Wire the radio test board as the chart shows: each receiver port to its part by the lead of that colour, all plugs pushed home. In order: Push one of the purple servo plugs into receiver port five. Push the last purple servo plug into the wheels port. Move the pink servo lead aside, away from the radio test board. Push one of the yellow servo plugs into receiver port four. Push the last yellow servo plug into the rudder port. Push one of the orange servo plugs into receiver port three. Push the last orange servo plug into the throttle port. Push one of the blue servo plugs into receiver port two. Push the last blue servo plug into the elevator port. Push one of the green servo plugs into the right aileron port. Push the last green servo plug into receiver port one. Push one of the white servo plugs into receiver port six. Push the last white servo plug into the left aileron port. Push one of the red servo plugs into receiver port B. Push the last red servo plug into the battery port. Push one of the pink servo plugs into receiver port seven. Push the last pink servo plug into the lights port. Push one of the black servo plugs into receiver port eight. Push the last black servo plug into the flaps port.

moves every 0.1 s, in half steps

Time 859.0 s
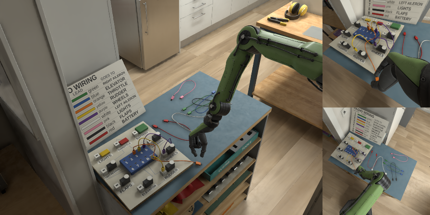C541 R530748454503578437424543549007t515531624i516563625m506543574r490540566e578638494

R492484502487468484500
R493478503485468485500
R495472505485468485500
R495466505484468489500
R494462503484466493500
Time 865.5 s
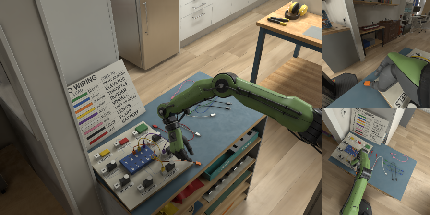C541 R521753455556582489476503403009t515530624i515564625m506543574r490540566e555673474

Re500516498
R502504500
hold
hold
hold
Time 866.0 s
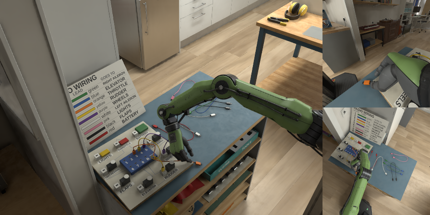C541 R521755455556582489476503403009t515530624i515564625m506543574r490540566e555675474

R512508498497498496500
R521514494497498494500
R525520493
R521522494
R514522497
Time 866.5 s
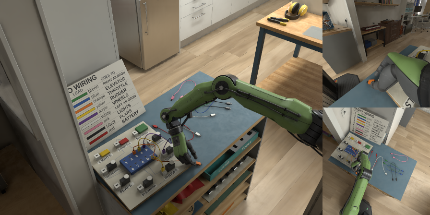C541 R526759454558580488477502403009t515530624i515564625m506543574r490540566e555676475

R508520498
R506516499502500502500
R504514499
R502506498500500502500
hold
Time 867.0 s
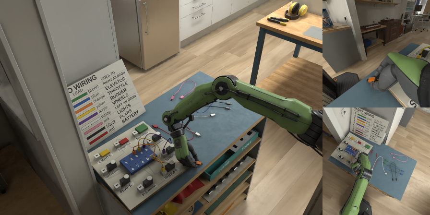C541 R527762454557581489477503403009t515530624i515564625m506543574r490540566e556677475

hold
hold
hold
hold
hold
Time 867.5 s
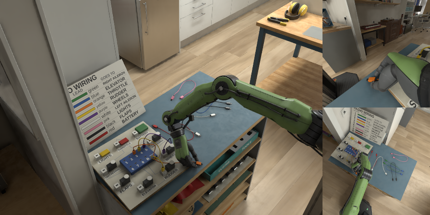C541 R527762454557582489477503403009t515530624i515564625m506543574r490540566e556677475

hold
hold
hold
hold
Rt500505500i501495500
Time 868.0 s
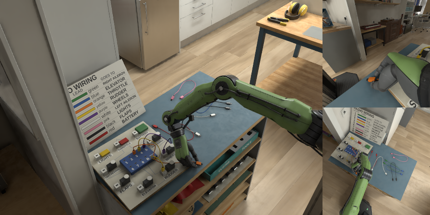C541 R527762454557582489476503403009t515530624i515564625m506543574r490540566e556677475

hold
Ri501495500
Ri500495500
Rt500504499i500496499
Rt501509498i501491497m500500498r500500498
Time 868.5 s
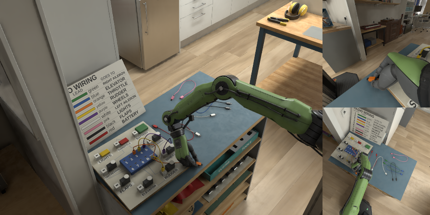C541 R527762454557582489476503403003t515533624i516558626m506543574r490540566e556677475

R500498500t501513497i502488496m500500497r500500497
R500494500500500498500t501512496m500500497
R500488500497500496500m500500497r500500497
R500480500497498494500t501512496m500500497r500500497
R500474500495498495500m500500497
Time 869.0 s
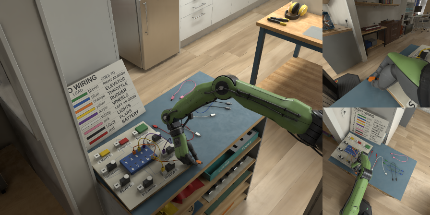C541 R527759454559580488477502403001t514535624i516558626m506544569r490540561e556677475

R500470500495498493500m500500497r500500497
R500474500495498495500
R500484500497498496500m500500497r500501497
hold
Rm500500497r500501498
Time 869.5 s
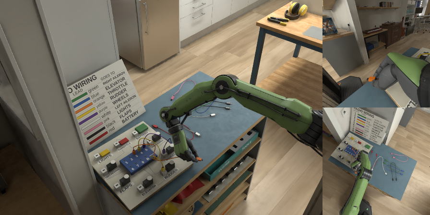C541 R527755454561578486478500402001t514535624i516558626m507544565r490541557e555676475

hold
R500492500498500498500
R500472500495498495500m500501498r500501499
R498448500492496489500
R498426500489496486500
R498410498488494482500
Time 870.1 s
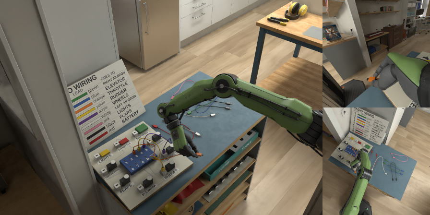C541 R527745454566573483480496402002t514535624i516558626m507545562r490542556e556675475

R500402500486494482500
R500402500489494484500
R500408500489494486500
R502428500492494489500
R502462500
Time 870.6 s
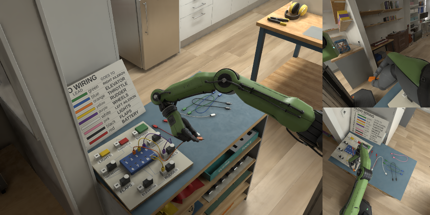C541 R526722454575563481484489402002t514535624i516558626m507545562r490543556e556670475

hold
hold
R502500500
hold
hold
hold
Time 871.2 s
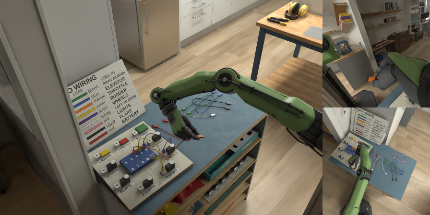C541 R527720454576562481485488402002t514535624i516558626m507545562r490543556e556670475

R500500498
hold
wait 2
B503500499
B514500493
B529500485
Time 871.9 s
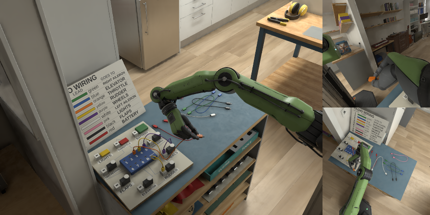C541 R526720455575562479483488402002t514535624i516558626m507545562r490543556e555670475

B544499477
B554499473
R496502499 B558499471
B556499472
B548499474
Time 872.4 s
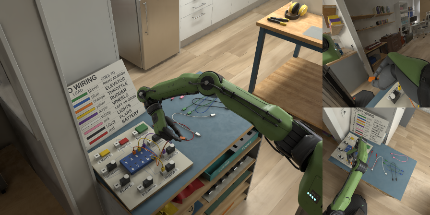C541 R509721453574562473474489404002t514535624i516558626m507545562r490543556e541670471

R504498501 B535500481
R504498499 B518500491
hold
hold
hold
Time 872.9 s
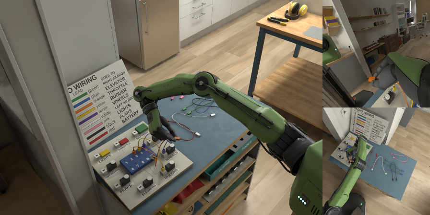C541 R504720453573562470471488405002t514535624i516558626m507545562r490543556e536670470

hold
hold
hold
hold
R482496510508506511500
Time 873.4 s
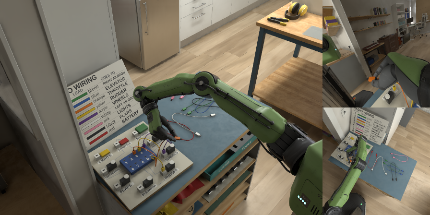C541 R504720453572562470471488405002t514535624i516558626m507545562r490543556e536670470

R459496518514510520500
R448496524516514528500
R448496524514514530500
R448494526512514532500
R448494526512514532500
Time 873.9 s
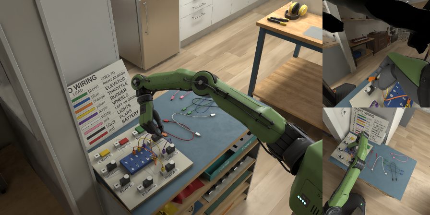C541 R490720460550582472462492408002t514535624i516558626m507545562r490543556e535668468

R450496526510514533500
R450496524510514533500
R450496524508514533500
R450498524510514533500
R450500524510514533500
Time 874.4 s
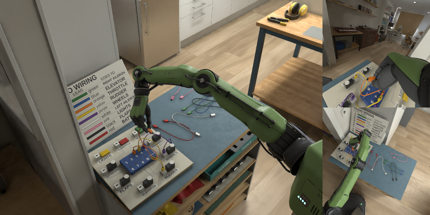C541 R476720466522594475454488412002t514535624i516558626m507545562r490543556e536667469

R448502524510512533500
R448506524511512535500
R447512522513512534500
R447520521514512532500
R449528518514512532500
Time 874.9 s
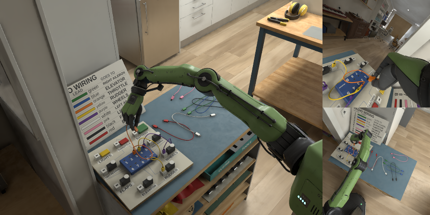C541 R461723473492599485449483416002t514535624i516558626m507545562r490543556e537667471

R449538518516512531500
R450544516518514529500
R454550513518514529500
R457552510520514529500
R461550508519516527500
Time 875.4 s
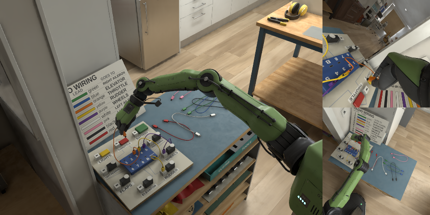C541 R450734477469595501444482419002t514535624i516558626m507545562r490543556e540671474

R465546507521518524500
R468542504521518522500
R472538501522520520500
R478532500522520518500
R482524500521518516500
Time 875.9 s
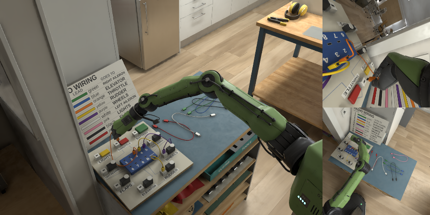C541 R441744479453584527433486427002t514535624i516558626m507545562r490543556e542674476

R490514500514512509500
hold
hold
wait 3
R500498498500500502500
hold
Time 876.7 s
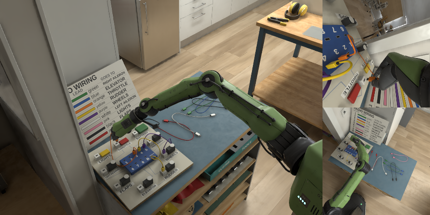C541 R440745479452582533431488429002t514535624i516558626m507545562r490543556e542674476

hold
hold
R500502500
R500508500
R500510500
hold
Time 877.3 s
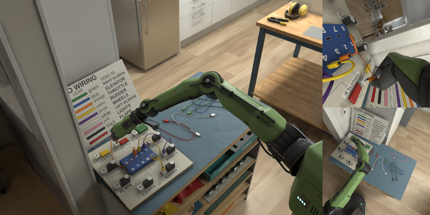C541 R440747479452581533431487429002t514535624i516558626m507545562r490543556e542675476

hold
hold
hold
hold
R498500502501504496500
R494500503501508494500
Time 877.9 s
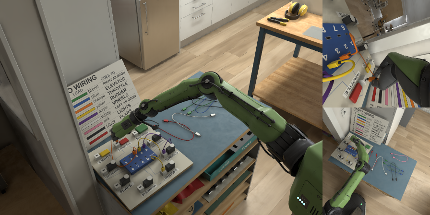C541 R440747480454582534429489430002t514535624i516558626m507545562r490543556e542675475

R496502499503506495500
R499506496504504501500
R502506498
hold
hold
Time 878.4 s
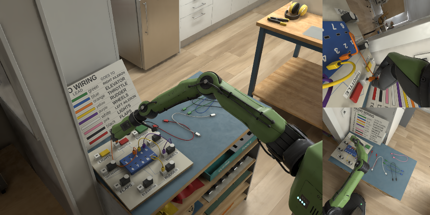C541 R439748480455581537427490432002t514535624i516558626m507545562r490543556e540674474

hold
R500500498504500499500
R498502498506500499500
R497502496506502499500
R497504496506502499500
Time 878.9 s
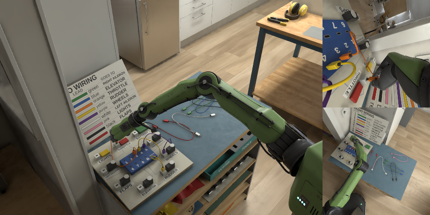C541 R439748479455580540427493432002t514535624i516558626m507545562r490543556e539673473

R497502496506502499500
R498502498506500497500
R496500499504500497500
R496502499504502497500
R496504499504502497500
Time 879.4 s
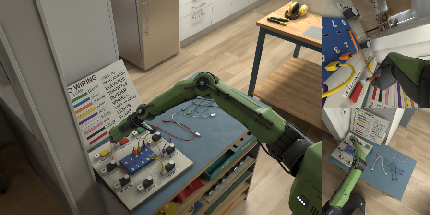C541 R438749479458580543426497433002t514535624i516558626m507545562r490543556e537671471

R496502499504500497500
R498504498
R500504498502500498500
hold
hold
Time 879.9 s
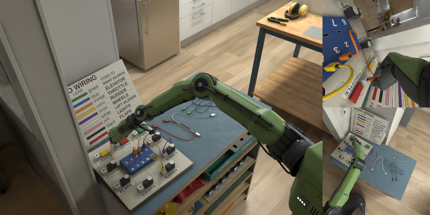C541 R438749479459580545426500433002t513535624i516558626m507545562r490543556e535670469

hold
R502502502
hold
R504502501
R504502501
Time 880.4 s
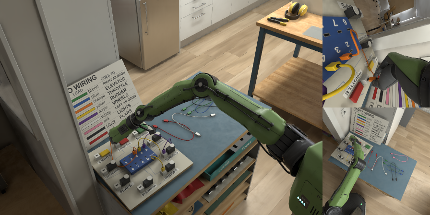C541 R438749479459580545426500433002t513535624i516558626m507545562r490543556e535671469

R504504501498500500500
R502504502
R502504502t504512497r500501500
hold
hold
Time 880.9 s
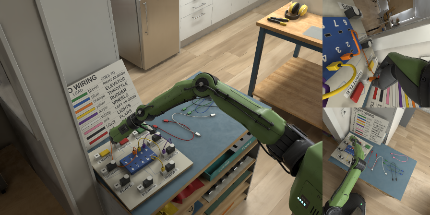C541 R439750479459580544426499433002t514535624i516558626m507545562r490543556e536671470

R503506504t504519493i503481492m500500501r500500501
R505508505t505529487i506472486
R505512503502502500500t505531486i506470484
R504516501504502497500i506469484
R502518502504504497500t506529487i506470485r500500499
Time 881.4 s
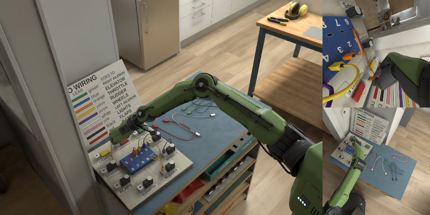C541 R439750479459579546425500433000t513537624i516558626m507545563r490543557e535671469

R503518504504504497500
hold
hold
R503510504
hold
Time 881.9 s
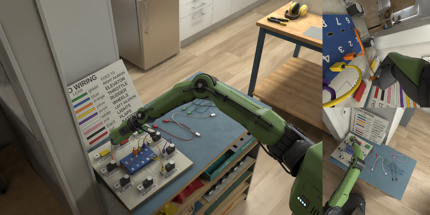C541 R439751479460579547424501435000t513536624i516558626m507545563r490543556e535671468

R498502502500500500500
hold
hold
hold
R498502500
